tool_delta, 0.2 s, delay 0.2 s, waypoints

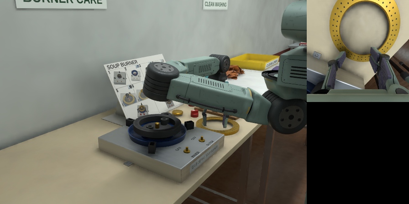R 250 434 1058, 0 100 0, 99 0 -13, 67. Base. Camera 479, 0 31 95, 100 1 0

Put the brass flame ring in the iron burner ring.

R500501499500500500500 B469445500
